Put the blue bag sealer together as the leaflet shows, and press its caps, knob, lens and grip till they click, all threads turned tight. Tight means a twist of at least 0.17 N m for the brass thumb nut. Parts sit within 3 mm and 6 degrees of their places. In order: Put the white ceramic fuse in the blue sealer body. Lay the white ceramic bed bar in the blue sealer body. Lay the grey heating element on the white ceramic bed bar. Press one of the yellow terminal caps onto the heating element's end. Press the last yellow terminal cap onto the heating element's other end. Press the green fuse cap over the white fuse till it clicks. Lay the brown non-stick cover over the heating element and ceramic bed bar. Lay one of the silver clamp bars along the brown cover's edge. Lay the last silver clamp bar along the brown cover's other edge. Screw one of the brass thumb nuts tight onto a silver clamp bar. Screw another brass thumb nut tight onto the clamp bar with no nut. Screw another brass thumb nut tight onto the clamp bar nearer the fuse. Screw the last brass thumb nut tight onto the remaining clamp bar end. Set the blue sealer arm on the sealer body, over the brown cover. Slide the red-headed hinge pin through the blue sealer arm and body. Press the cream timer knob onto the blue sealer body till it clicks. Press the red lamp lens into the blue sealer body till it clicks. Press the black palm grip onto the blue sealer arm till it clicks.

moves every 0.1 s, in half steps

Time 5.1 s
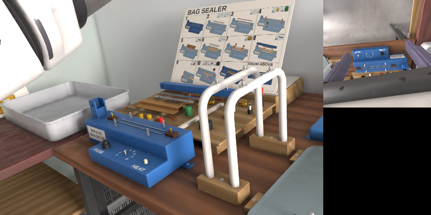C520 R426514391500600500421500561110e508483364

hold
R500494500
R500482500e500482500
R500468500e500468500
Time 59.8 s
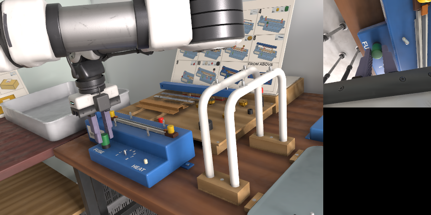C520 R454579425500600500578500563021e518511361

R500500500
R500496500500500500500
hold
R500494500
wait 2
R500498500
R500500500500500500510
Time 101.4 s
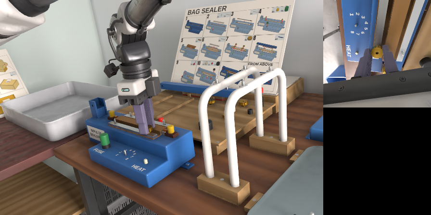C520 R483572413500600500551500586023e514482335

R500498502500614500500
R500498502500616500500e500502502
R500498502500616500500
R500498502500614500500
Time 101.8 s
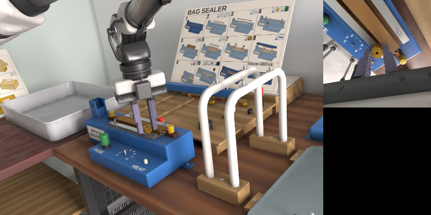C520 R483572413500600500598500520023e514481335

R500498502500614500500
R500498502500616500500
R500498502500616500500
R500498502500616498500
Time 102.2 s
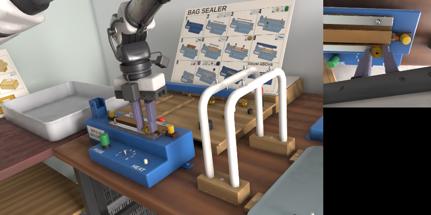C520 R483572413500600500580500440023e514481335

R500498502500614498500
R500498502500614500500
R500498502500616500500
R500498502500616498500
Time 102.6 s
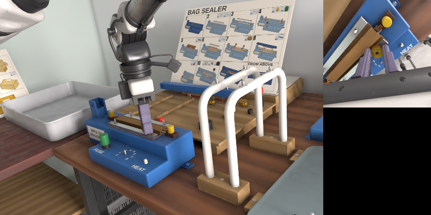C520 R483572414500600499520500402023e514480336

R500498502500616498500
R500498502500614500500
R500498502500614500500e500500500
R500498500500608500510
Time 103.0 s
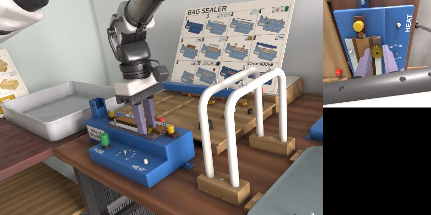C520 R483572414500600499441500419023e514479336

R500498500500570500508
hold
R500498500500504500500
hold
hold
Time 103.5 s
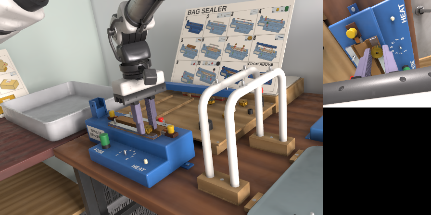C520 R483572414500600499419500441023e514478336

hold
hold
hold
hold
R500502500500484500500
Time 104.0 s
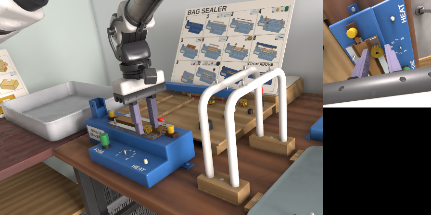C520 R483572414500600499419500441031e514478336

R500502500500462500500
R500502500500430500500
R500500500500402500500
R500500500500388500500
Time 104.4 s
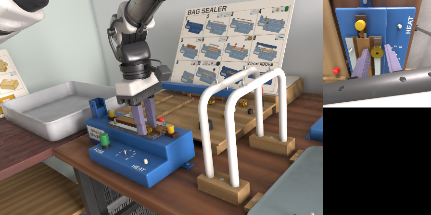C520 R483572414500600499446500416031e514479336

R500500500500386500500
R500500500500386500500
R500500500500384500500
R500500500500384500500
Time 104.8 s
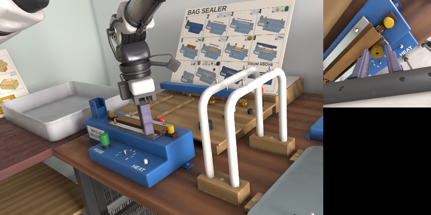C520 R483572414501600499525499403031e514479336

R500500500500386500500e502510496
R500500500500386502500
R500500500500384502500
R502500500500384500500
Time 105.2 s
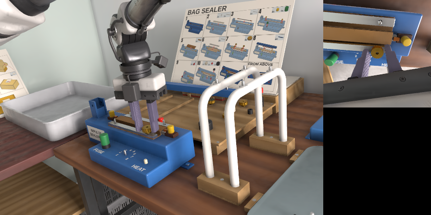C520 R483572414500600500593500464031e514481335

R500500500500386500500
R500500500500386500500
R500500500500384500500
R500500500500384500500
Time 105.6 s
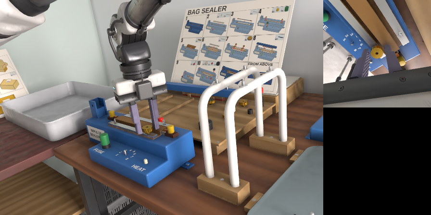C520 R483572414500600500589500545031e514481335

R500500500500386500500
R500500500500386500500
R500500500500386500500
R500500500500384500500
